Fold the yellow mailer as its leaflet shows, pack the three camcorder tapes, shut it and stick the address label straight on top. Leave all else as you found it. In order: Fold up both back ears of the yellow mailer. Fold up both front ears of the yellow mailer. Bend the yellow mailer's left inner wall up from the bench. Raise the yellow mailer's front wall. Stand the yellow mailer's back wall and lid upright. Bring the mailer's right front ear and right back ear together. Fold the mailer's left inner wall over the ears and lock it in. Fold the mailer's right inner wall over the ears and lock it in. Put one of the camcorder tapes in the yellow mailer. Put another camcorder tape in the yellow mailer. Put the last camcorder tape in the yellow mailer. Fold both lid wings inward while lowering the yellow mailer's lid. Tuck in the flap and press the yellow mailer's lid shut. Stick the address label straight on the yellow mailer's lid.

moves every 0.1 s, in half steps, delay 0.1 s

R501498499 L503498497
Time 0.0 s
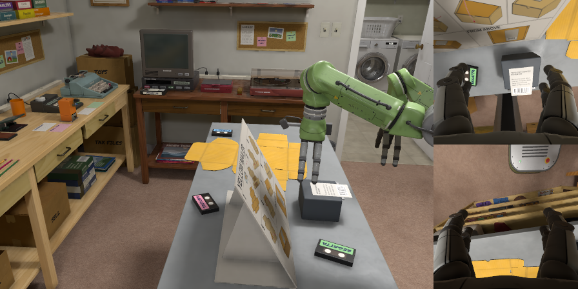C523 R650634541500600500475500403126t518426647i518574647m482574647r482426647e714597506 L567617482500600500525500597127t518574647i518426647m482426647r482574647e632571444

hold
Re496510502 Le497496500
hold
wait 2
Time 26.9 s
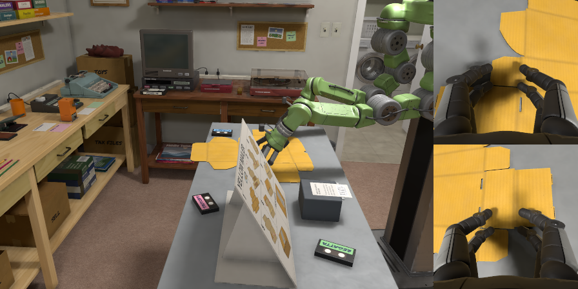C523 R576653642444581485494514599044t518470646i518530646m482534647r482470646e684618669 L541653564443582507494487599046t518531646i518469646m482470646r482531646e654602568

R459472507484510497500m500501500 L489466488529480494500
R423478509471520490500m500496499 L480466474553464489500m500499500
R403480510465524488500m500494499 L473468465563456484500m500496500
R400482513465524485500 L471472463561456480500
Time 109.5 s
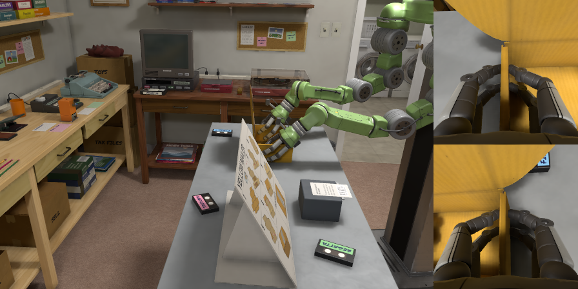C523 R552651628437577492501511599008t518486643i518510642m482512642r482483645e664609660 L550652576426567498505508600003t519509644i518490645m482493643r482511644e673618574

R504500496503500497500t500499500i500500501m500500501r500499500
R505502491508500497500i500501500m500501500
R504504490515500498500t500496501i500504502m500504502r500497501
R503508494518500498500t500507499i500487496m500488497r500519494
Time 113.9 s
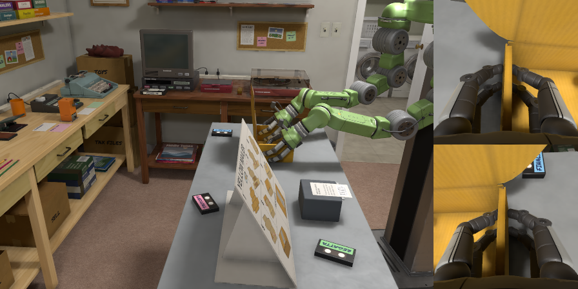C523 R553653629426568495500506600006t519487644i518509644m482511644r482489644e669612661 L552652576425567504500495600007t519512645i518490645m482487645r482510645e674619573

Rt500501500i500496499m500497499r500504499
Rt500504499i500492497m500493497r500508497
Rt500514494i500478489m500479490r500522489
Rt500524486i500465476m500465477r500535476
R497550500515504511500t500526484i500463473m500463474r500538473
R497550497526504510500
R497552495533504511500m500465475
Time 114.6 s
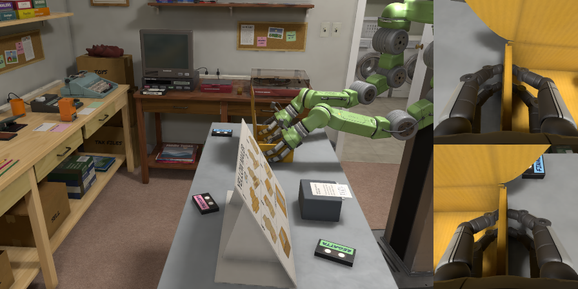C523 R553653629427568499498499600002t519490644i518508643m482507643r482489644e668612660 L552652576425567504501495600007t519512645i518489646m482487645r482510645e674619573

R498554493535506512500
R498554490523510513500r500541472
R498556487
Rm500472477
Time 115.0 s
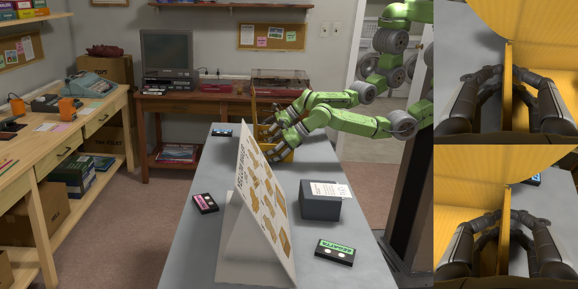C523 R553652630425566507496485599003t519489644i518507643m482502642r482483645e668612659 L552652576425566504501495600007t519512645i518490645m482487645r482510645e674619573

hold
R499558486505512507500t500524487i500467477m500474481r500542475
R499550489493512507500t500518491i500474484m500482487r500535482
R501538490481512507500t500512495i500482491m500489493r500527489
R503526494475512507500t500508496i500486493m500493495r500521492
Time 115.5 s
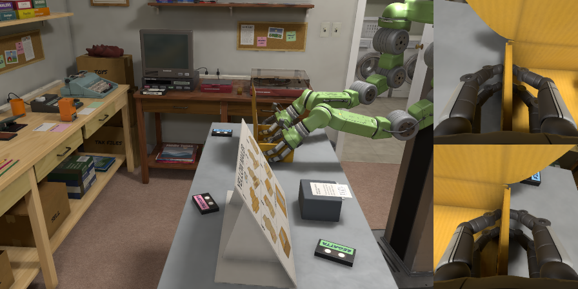C523 R553653629426567503495490599003t519489644i518508644m482504643r482485645e668612660 L552652576425566504500495600007t519512645i518490645m482488645r482510645e674619573

R501518499474512511500t500505498i500489495m500494497r500516494
R499534501488510513500t500503499i500491496m500494497r500511496
R496554502498506511500t500503499i500493497m500495497r500508497
R496558502t500502499i500495498m500496498r500506498
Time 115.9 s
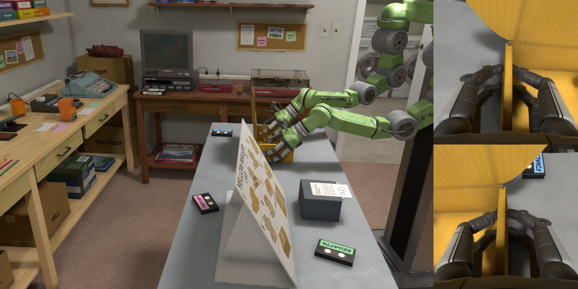C523 R553653629426567495499507600005t519488645i518509644m482510644r482489644e669613661 L552652576425567504501495600007t519512645i518490646m482487645r482510645e674619573

R496558502i500496498m500496499r500505498
Rt500501500i500496499m500497500
Ri500496499r500504499
Rt500504499i500492498m500493498r500508497
Rt500514493i500478489m500479489r500522489
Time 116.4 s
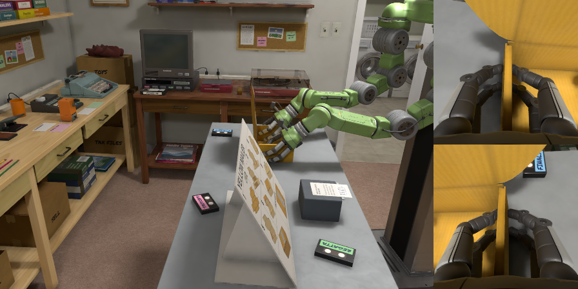C523 R553653629427568494499507600005t519488645i518509644m482511644r482490644e669612661 L552652576426567504501495600007t519512645i518489646m482487645r482510645e674619573

R496556502506506511500t500524486i500465477m500466477r500535477
R497558500516506512500t500526484i500463473m500463474r500538473
R497560497526506513500r500537473
R497562495532506512500
R497564489529508513500m500468476
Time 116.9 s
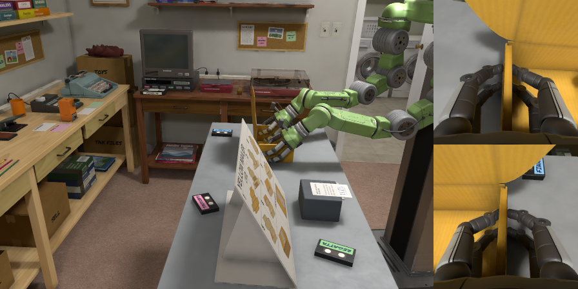C523 R553653629426568502496493600002t519489644i518508643m482505642r482486645e667612659 L552652576426567504501495600007t519512645i518489646m482487645r482510645e674619573

R498564487516512512500m500470477r500543472
R498566485508512509500
hold
hold
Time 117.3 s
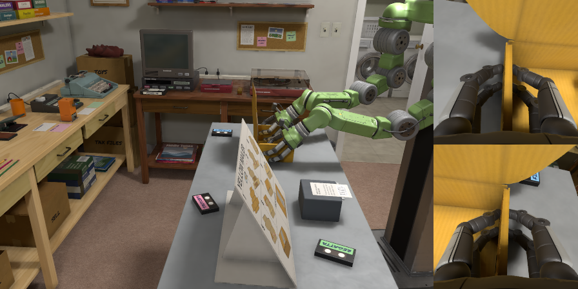C523 R553652630425566507496485599003t519487644i518506643m482501642r482482645e667612659 L552652576425566504500495600007t519512645i518490645m482488645r482510645e674619573

R498564485502510507500t499522488i500471481m500479485r500540479 L501548501491500510500t500499500i500504498m500502499r500498499
R498560485499510507500t500516492i500479488m500487491r500532486 L502550504481500512500r500499499
R496562486495512506500t500510496i500487493m500495496r500523492 L502552507477502511500t500499500i500503499m500501500r500499500
R498564487491512508500t500506498i500491496m500499498r500518495 L502552507477500511500t499500500i500503499
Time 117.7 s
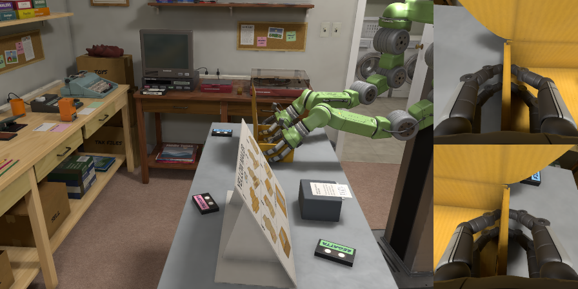C523 R553653630426567505495488599004t519487644i518507644m482503642r482483645e668612659 L552652576425566499503505600008t519512645i518489646m482489645r482512645e674619574

R497564489492512509500t500504499i500494497m500501499r500515496 L502552507484496512500t500501500m500499500
Rt500503499i500496498m500502500r500512497 Lm500499500r500498499
Rt500501500i500498499m500503501r500510498 Li500505498
Ri500499500m500504502r500508499 Li500505498
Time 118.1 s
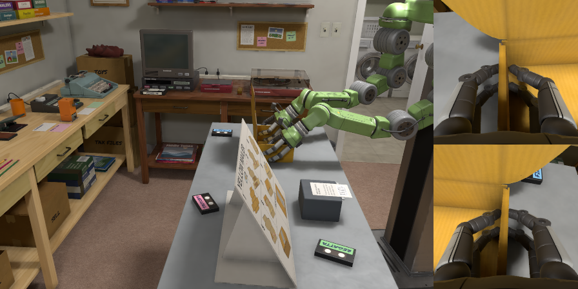C523 R553653630426567504495490599006t519487645i518509644m482506643r482483645e667612659 L552652576425566497505510599011t519513645i518487646m482488645r482512645e674619574

Rt499500500m500505502r500507499
Ri500500499
R490508502501500499500 L490508502500500500500
hold
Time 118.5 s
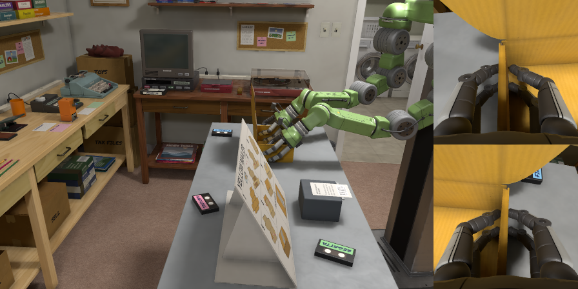C523 R553653629429571500493492599009t518486645i518511645m482510644r482485645e666611660 L552653577428570499508509599012t519513645i518486646m482488645r482512645e672618574

Rt501500500i500498500 Lr500499500
Ri500497500 L503504500496496510500
hold
Rm500501500r500504499
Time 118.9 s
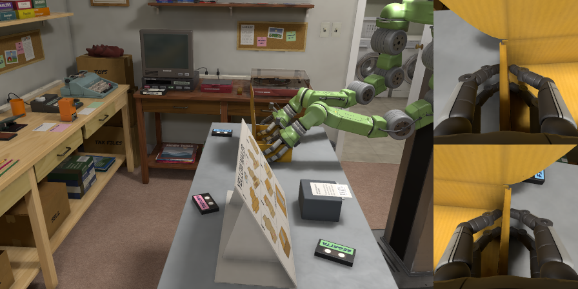C523 R551653630428569502494491599009t519486645i518511645m482511644r482485645e667611659 L551653576427568498506510599010t519513645i518487646m482488645r482513645e673619574

R501510501t500499500i500498499r500504499 L501508501i500504499
R504532498501508511500 L507524501496494510500
R510560495501514520500 L513544504495490517500
R511568494501512517500i500499500 L514552505495492514500
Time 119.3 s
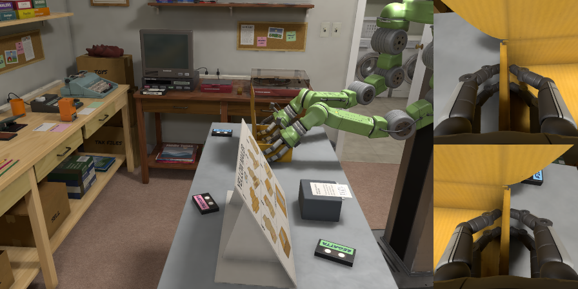C523 R551652629425566504498492600010t519486645i518511645m482511644r482486645e668612659 L551652577424565495503511599010t519513645i518487646m482488645r482513645e674620574

R510574495503510511500r500503500
Rm500501501
L507556498
hold
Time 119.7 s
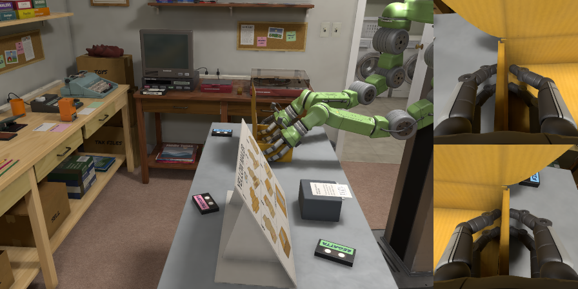C523 R551652630425566507498488599009t519485645i518510645m482512645r482483646e667612659 L551653577425566495503511599012t519513645i518485647m482487645r482512645e674619575

hold
hold
hold
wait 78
R511538491483508507500 L510526495510494507500
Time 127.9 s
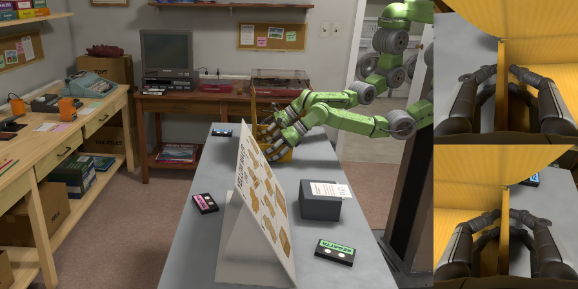C523 R551652630425566507498488599009t519485645i518510645m482513645r482483646e667612659 L551653577425566495503511599012t519513645i518485647m482487645r482511645e674619575

R512508492476508503500t500503499i500495498m500495498r500510497 L512502492520492502500t500497499i500511495m500505498r500495498
R518498492483508507500t500508497i500488495m500488495r500515494 L512494489516496506500t500492497i500517492m500512495r500489495
R528494490499508513500t500510496i500484493m500486493r500515493 L522492487t500490496i500519491m500515493r500486493
R543494479502508513500 L534492480502504510500m500513494r500486494
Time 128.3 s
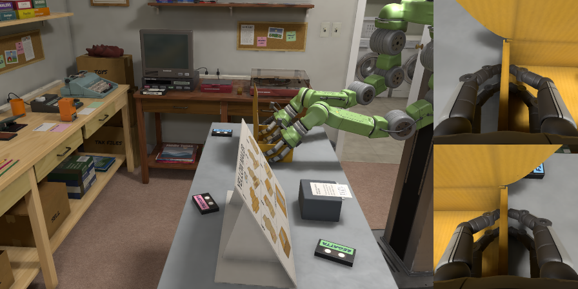C523 R554653628427569501501500600005t519488644i518509645m482509644r482488645e670612660 L553653576427568499500501600005t519510644i518489645m482489644r482510644e676619573

R548500473502508510500r500515493 L538498475502508507500
R538510475500508506500m500489495 L528506477
R526516483500506503500 L516514485500504503500t500494497i500515493m500511495r500489495
R512518492501504501500 L508514494t500493497i500517492m500513494r500487494
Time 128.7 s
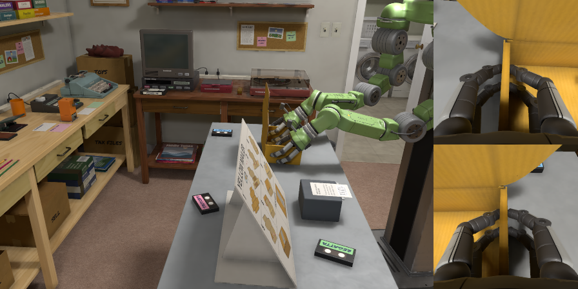C523 R562652624425566504505500600005t519488644i518509645m482509644r482489644e675613660 L559652571425566503504500600005t519510644i518490645m482489644r482509644e682621572

L504514498i500516493
hold
hold
L503500497500500500500
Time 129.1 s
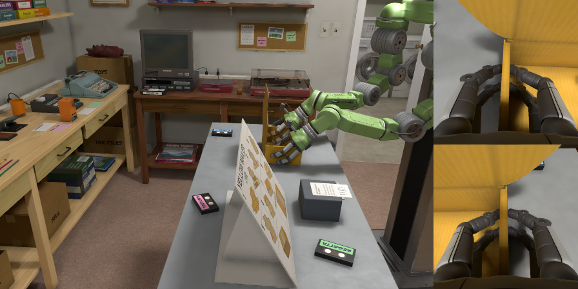C523 R562652624426568504506500600005t519488644i518509645m482509644r482489644e674613660 L559652571426567503504500600005t519510644i518490645m482489644r482510644e682620572

hold
hold
hold
R505516497500502506500t500506498i500488495m500490496r500512495 Lt500494497i500514494m500511496r500488495
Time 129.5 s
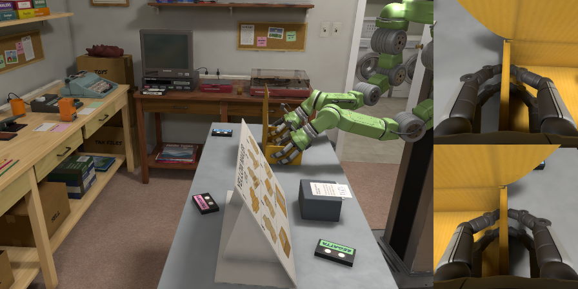C523 R562653623426568504505500600005t519488644i518509645m482509644r482489644e674613660 L560652571426568502504501600005t519510644i518490645m482489644r482510644e682620572

R505518497497502506500t500502499i500495498m500496498r500505498 L501498499t500497499i500506498m500504498r500495498
Rt500499500i500501500m500501500r500499500 L501490499500502500500t500501500i500499500m500499500r500501500
R507514498i500500499m500499500 L504476498500502497500
R507500498504504501500i500501500m500500499r500499500 L507452498499502489500t500502500i500499500m500499500r500502500
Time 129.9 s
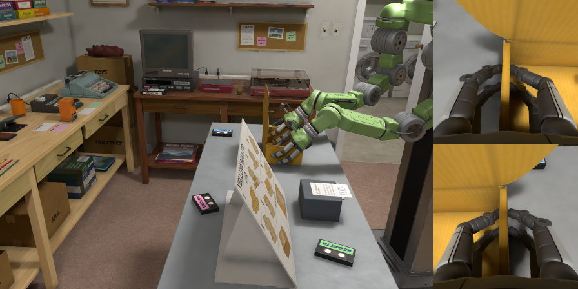C523 R562653623427568502505502600008t519487645i518510645m482511645r482487645e675613660 L560649570428570503504501600009t519512645i518488646m482487645r482511645e682620572

R507478498505504497500t500499500i500501500m500501500r500499500 L511434499499500480500t500502500i500498500m500498500r500502500
R508450497504502493500t500497500i500504500m500504500r500497500 L514420499499500477500t500505500i500495500m500496500r500505500
R511426499501502484500t500489501i500514501m500513502r500489501 L520420505496504478500
R517418499499502480500t500487501i500516501m500516501r500487501 L527434524479528479500t500509501i500490500m500491501r500510501
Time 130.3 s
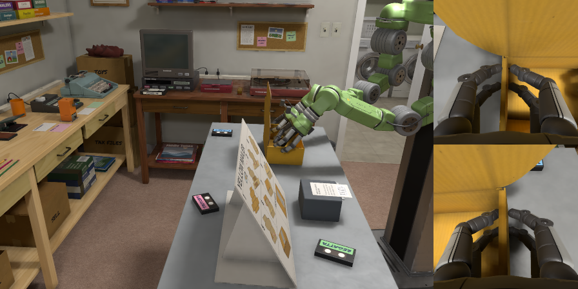C523 R564642623434575505507499600022t519480645i518518645m482518645r482481646e672609659 L564633571439580502508503600018t519517645i518483646m482484645r482516645e675611572

R520418505497502479500t500496501i500507501m500507501r500495501 L532454548461552481500t500514502i500486501m500485502r500514502
R519432533495506482500t500495501i500506501m500506501r500495501 L539476567452568484500t500518502i500482501m500481502r500518502
R517450568491512486500t500491501i500508501m500508501r500491501 L546492581452576484500t500519501i500481500m500480501r500520501
R518474600488516489500t500485501i500514501m500514501r500485501 L550500588454580483500t500519500i500480500m500480500r500520500
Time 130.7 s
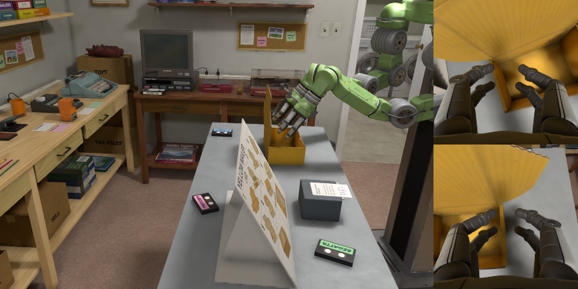C523 R568631629443582504511502599037t519473646i518526646m482526646r482474647e670601660 L571629583449586502550528582052t519535647i518467647m482466647r482533647e673607575

R521488615488518489500t500482500i500518500m500518500r500482500 L549500589457580483500t500515500i500484500m500484500r500517500
R522496622488520489500t500482500i500519500m500519500r500481500 L549502589459582482500m500490500
R522498619488520489500t500488500 L549502587462584482500
R522500619489520488500 L549504584465584482500
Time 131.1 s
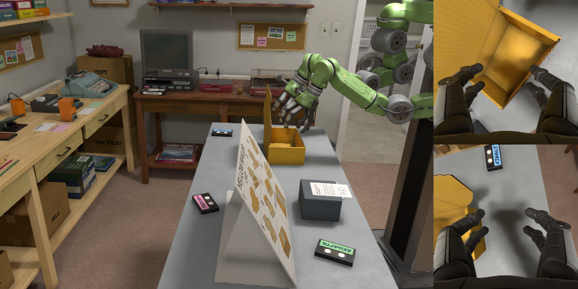C523 R572629654449586504525511596079t519452647i518547647m482546647r482453647e675601667 L582629602460592501588538528082t519549647i518452647m482451647r482549647e673605581

R521500618489520488500 L547502585468584482500e488492532
R521498618491520489500 L549502587471586482500
R522498619491520489500 L547502585472586483500
R522498619491520489500 L549502587475588483500
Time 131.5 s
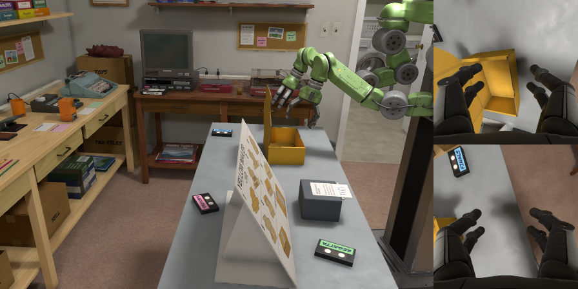C523 R577629680457590503540516590083t519450647i518549647m482549647r482450647e675601673 L592630620473596500589525461083t519549647i518451647m482451647r482549647e671602588

R524498618491520489500 L549502584479588481500
R528498616494520489500 L549504584482588481500
R535498614494520489500 L546512581486588482500
R546500608494520489500 L538536566489588482500
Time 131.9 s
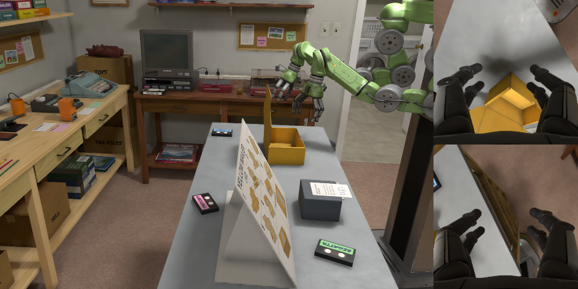C523 R583629705465594502553518583083t519450647i518549647m482549647r482450647e672599679 L602632639486599499547506412083t519549647i518451647m482451647r482549647e669598596

R557500604494522489500 L527558545492586482500
R565498598494522489500 L514564523495574485500
R570498595494520489500 L503556505498558490500
R573500592497520489500 L500534497500532494500
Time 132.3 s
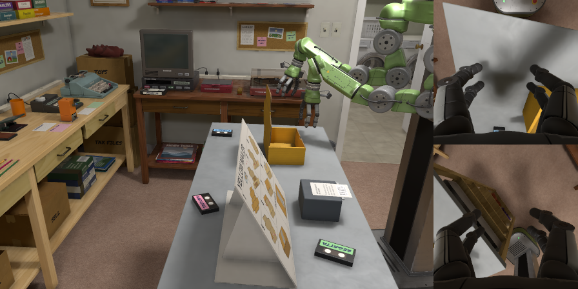C523 R596629728473596501567518572083t519450647i518549647m482549647r482450647e673597686 L606644645497600499494499400083t519549647i518451647m482451647r482549647e666603600

R572498594497522489500
R573498595495522488500
R573500595497522489500
R573500595497522489500
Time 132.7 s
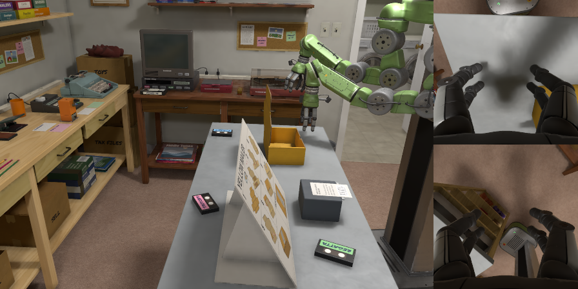C523 R612630748481598501579515560083t519450647i518549647m482549647r482450647e673594694 L606646645497600499490499401083t519549647i518451647m482451647r482549647e666604600

R572500594498520487500
R572500594498520487500
R570504592499522489500
R564526584499522489500
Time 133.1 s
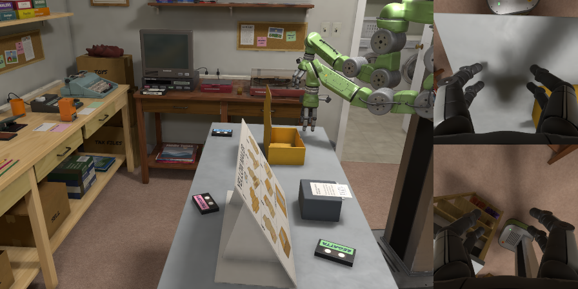C523 R629631771490599500589509544083t519450647i518549647m482549647r482450647e673590705 L606646645497600499490499400083t519549647i518451647m482451647r482549647e666604600

R552552568499520489500
R529566539501518490500
R508566512502514491500
R497542497e494534500 Le499498501
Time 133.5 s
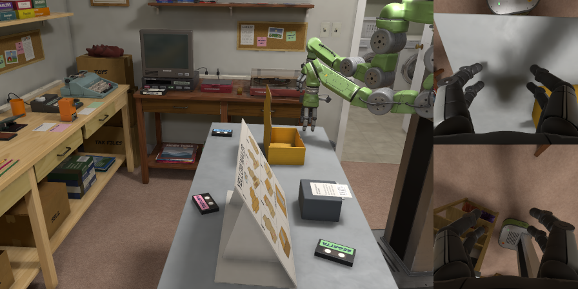C523 R634645779497600500594503534083t519450647i518549647m482549647r482450647e672594712 L606646645497600499490499400083t519549647i518451647m482451647r482549647e666604599

R497514495503502500500
hold
L504498498
hold
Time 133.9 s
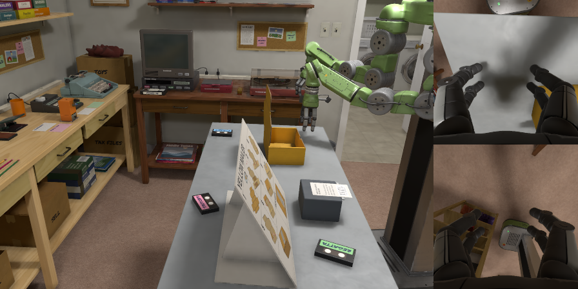C523 R634645779497600501594503533083t519450647i518549647m482549647r482450647e672596711 L606646645497600499490499400083t519549647i518451647m482451647r482549647e666604599

hold
L503498497
L505498497
L505498497
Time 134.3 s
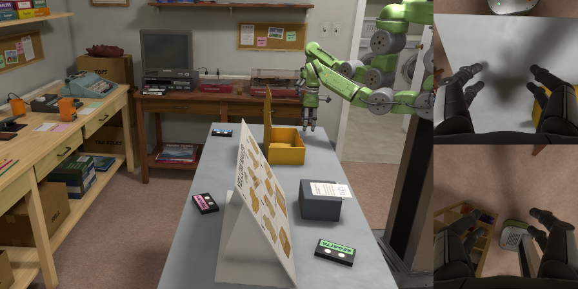C523 R634645779497600501594503533083t519450647i518549647m482549647r482450647e672596711 L606646645497600499490499400083t519549647i518451647m482451647r482549647e666604599

hold
hold
Re499498501 Le499498501
R503490497e499490501 L501492499e499492501
R503476497e499478501 L503476497e499480501
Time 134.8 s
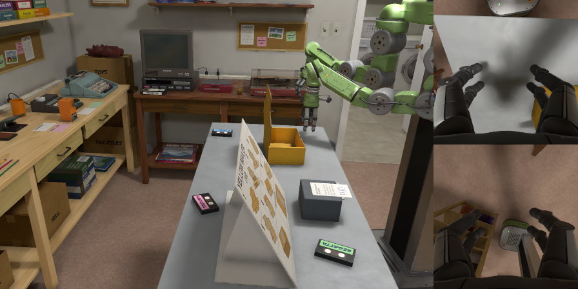C523 R634645779497600501594503533083t519450647i518549647m482549647r482450647e672596711 L606645645497600499490499400083t519549647i518451647m482451647r482549647e667603599

R504460498e497466503 L503460497e497466503
R504452498e499460504 L503454497e497458503
R501454499e497460503 L501456499e497458503
R501460499e497462503 L501460499e499460501
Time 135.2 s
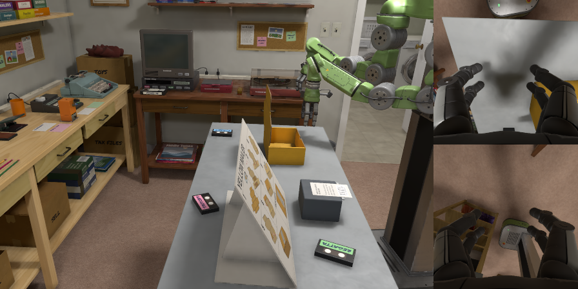C523 R634636779497600501594503533083t519450647i518549647m482549647r482450647e672588711 L606636645497600499490499400083t519549647i518451647m482451647r482549647e666595599

R501462499e497462503 L501462499e499462501
R503464497e499464501 L503464497e499464501
R503474497e499470501 L503474497e501470501
Re500484500 Le501484501
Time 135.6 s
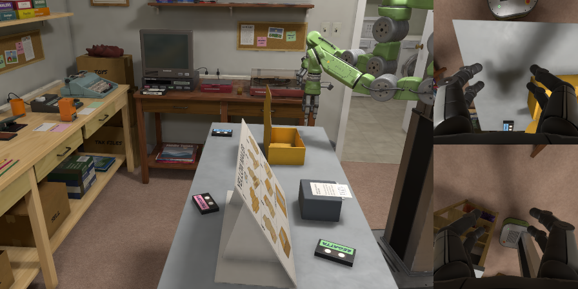C523 R634629779497600501594503533083t519450647i518549647m482549647r482450647e672580711 L606629645497600499490499400083t519549647i518451647m482451647r482549647e666588599

hold
hold
hold
hold
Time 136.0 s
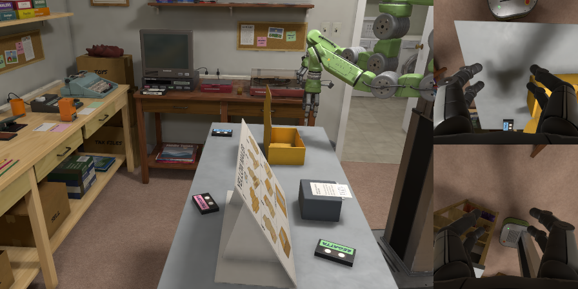C523 R634629779497600501594503533083t519450647i518549647m482549647r482450647e672580711 L606629645497600499490499400083t519549647i518451647m482451647r482549647e667587599

B500499501
B497495506
B494490513
L504498501 B491484521
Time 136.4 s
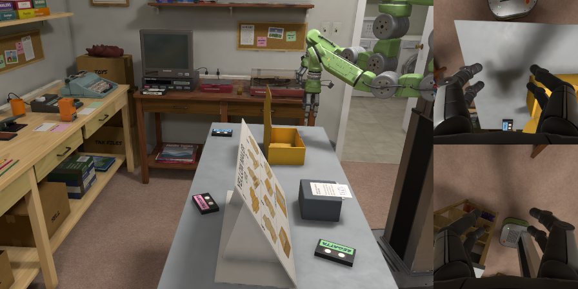C523 R632628779497600501594503535083t519450647i518549647m482549647r482450647e672580712 L606629644498600500492499400083t519549647i518451647m482451647r482549647e668587600

B488478528
B485472535
B482467542
B480462548
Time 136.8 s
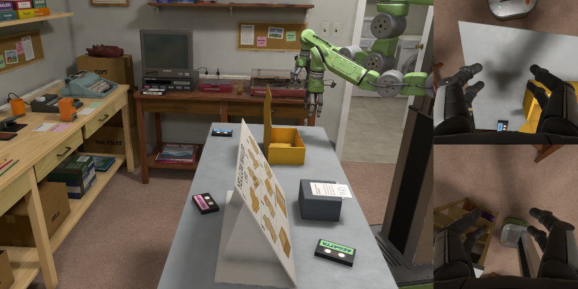C523 R622629782497600501590503544083t519450647i518549647m482549647r482450647e668580719 L611629645497600499502499400083t519549647i518451647m482451647r482549647e676587607

B478458554
B477453559
B475450564
B474447568
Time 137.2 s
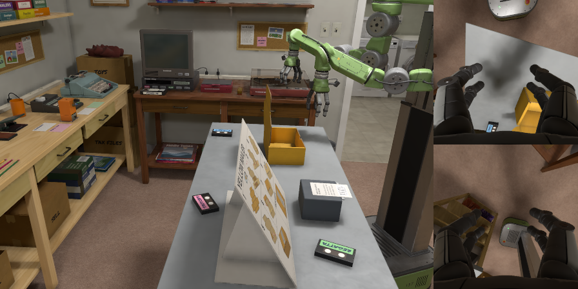C523 R604628783497600500581503559083t519450647i518549647m482549647r482450647e660580730 L616629647498600499519499402083t519549647i518451647m482451647r482549647e687587621

B472444572
B471441573
B470439576
B470439577
